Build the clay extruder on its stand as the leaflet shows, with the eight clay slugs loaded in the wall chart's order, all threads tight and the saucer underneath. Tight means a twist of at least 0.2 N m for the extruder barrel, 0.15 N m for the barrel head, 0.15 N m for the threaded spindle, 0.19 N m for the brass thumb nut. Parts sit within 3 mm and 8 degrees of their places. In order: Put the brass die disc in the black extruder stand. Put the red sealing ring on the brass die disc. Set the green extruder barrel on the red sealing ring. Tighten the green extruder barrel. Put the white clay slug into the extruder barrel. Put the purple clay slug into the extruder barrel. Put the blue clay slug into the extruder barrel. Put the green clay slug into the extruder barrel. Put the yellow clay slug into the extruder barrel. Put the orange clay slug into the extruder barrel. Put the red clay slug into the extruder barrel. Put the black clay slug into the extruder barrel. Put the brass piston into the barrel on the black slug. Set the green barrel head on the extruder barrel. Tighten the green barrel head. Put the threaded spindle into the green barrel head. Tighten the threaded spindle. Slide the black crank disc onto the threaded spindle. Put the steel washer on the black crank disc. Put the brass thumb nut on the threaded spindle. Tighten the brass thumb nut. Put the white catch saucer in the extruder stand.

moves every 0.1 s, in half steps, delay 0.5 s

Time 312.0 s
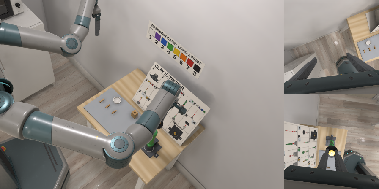C555 R555788406500600500413500450024e504718337 L460788562500600500552500414128e439752486

R496498498501652498500e504500506
R498498499500652500500
R497498501498648499500
R497498501498638499500
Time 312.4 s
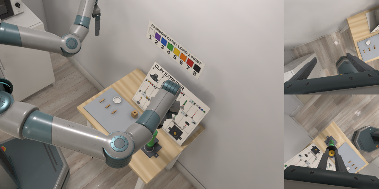C555 R555788406500600500405500531024e504717337 L460788562500600500552500414128e439752486

R497498501498620499500
R497498501498598499500
R496498500500570500500
R496498500500542500500
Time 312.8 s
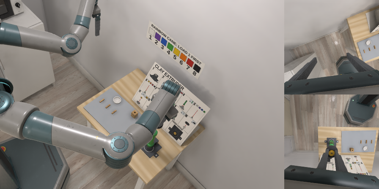C555 R555788406500600500459499591024e504717337 L460788562500600500552500414128e439752486

hold
hold
hold
hold
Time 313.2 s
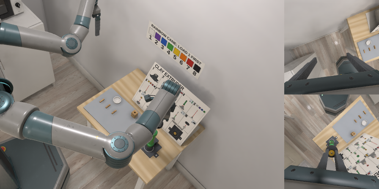C555 R555788406500600500516500599024e504717337 L460788562500600500552500414128e439752486

R497498501500520500500
R497498501500540500500
R497498501500556500500e503496508
R497498501498560499500
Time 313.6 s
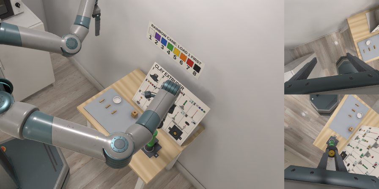C555 R555788406500600500533500594024e504718337 L460788562500600500552500414128e439752486

R497498501498546499500
hold
hold
hold
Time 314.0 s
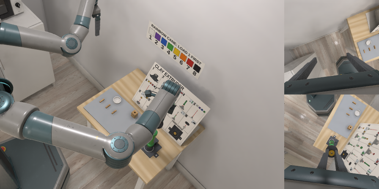C555 R555788406500600500548500588024e504718337 L460788562500600500552500414128e439752486

hold
hold
R496498500501528498500
R496498500501554498500
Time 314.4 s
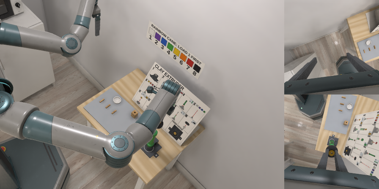C555 R555788406500600500564500577024e504717337 L460788562500600500552500414128e439752486

R496498500501576498500
R497498501500584500500
R497498501500586500500
R497498501500586500500
R497498501500586500500
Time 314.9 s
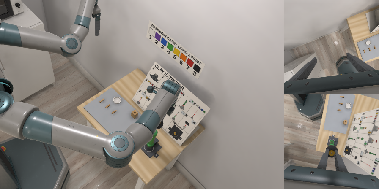C555 R555788406500600500572500569025e504717337 L460788562500600500552500414128e439752486

R498498499500582500500
R498498499500560500500
R497498501500536500500
hold
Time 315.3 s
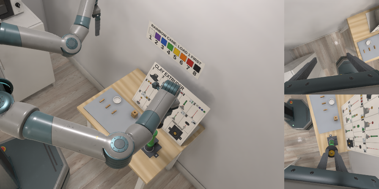C555 R555788406500600500593500536025e504717337 L460788562500600500552500414128e439752486

hold
hold
hold
R497496501500500500510
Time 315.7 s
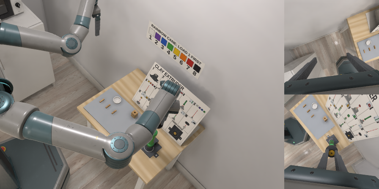C555 R555788406500600500600500495024e504718337 L460788562500600500552500414128e439752486

R497496501500500500509
hold
hold
R496498500500476500500
R496498500500432500500e503496508
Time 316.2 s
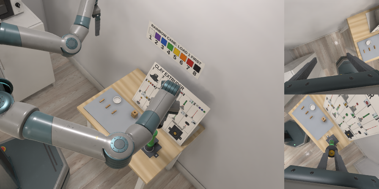C555 R555788406500600500600500493024e504718337 L460788562500600500552500414128e439752486

R496498500500388500500
R497496501500362500500
R497496501500352500500
R497496501501348498500
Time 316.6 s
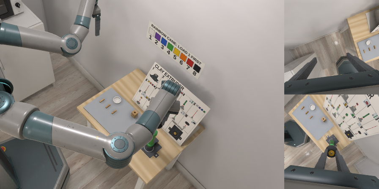C555 R555788406500600500600500493033e504718337 L460788562500600500552500414128e439752486

R496498500501348498500
R496498500500346500500
R496498500500348500500e503498508
R497498501500346500500
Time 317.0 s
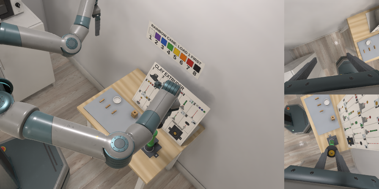C555 R555788406500600500588500548033e504717337 L460788562500600500552500414128e439752486

R497496501500372500500
R497496501500416500500
hold
hold
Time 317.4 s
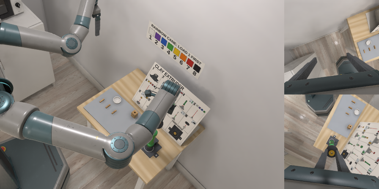C555 R555788406500600500523500597033e504718337 L460788562500600500552500414128e439752486

hold
hold
R497498501500500500482
hold
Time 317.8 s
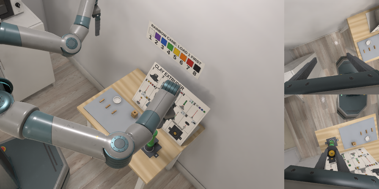C555 R555788406500600500460500591033e504717337 L460788562500600500552500414128e439752486

hold
hold
hold
hold
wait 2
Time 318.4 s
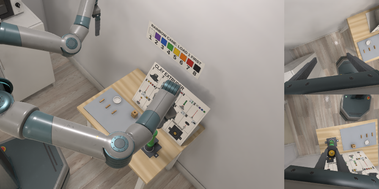C555 R555788406500600500457500590033e504717337 L460788562500600500552500414128e439752486

R496498500500514500500
R496498500500536500500
R496498500500558500500
R497498501500574500500
R497498501498578499500
R497498501498580499500
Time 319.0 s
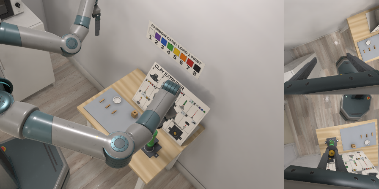C555 R555788406500600500457500590024e504717337 L460788562500600500552500414128e439752486

R497496501498580499500
R496496500501580498500e504496506
R497496501501568498500
hold
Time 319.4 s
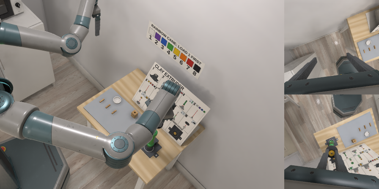C555 R555788406499600500485500599025e504717337 L460788562500600500552500414128e439752486

R496496500500522500500
hold
hold
hold
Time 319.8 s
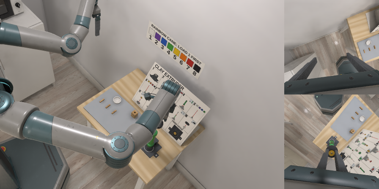C555 R555788406500600500532500595025e504717337 L460788562500600500552500414128e439752486

R497496501500522500500
R497496501500542500500
R497496501500542500500
hold
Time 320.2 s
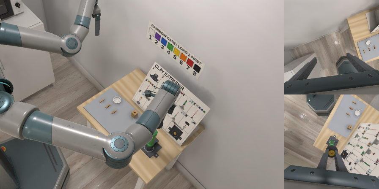C555 R555788406500600500541500591024e504717337 L460788562500600500552500414128e439752486

hold
hold
hold
hold
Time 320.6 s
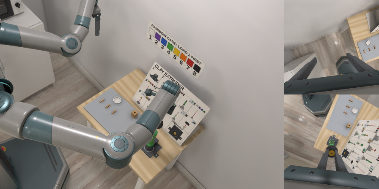C555 R555788406500600500552500585024e504717337 L460788562500600500552500414128e439752486

R496498500500522500500
R496498500500542500500
R496498500500560500500
R497498501498564499500
R498498499498548499500
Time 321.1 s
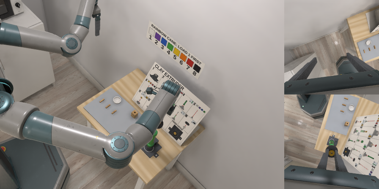C555 R555788406500600500558500581024e504717337 L460788562500600500552500414128e439752486

hold
hold
hold
hold
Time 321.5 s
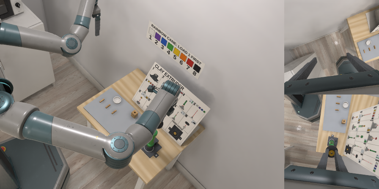C555 R555788406500600500574500567025e504717337 L460788562500600500552500414128e439752486

hold
R497496501500518500500
R497496501500532500500
R497496501500532500500
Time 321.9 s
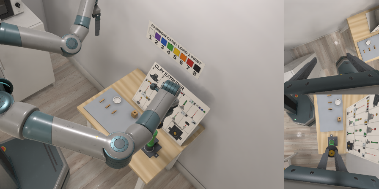C555 R555788406500600500584500555024e504717337 L460788562500600500552500414128e439752486

hold
hold
hold
hold
R495498502500522500500
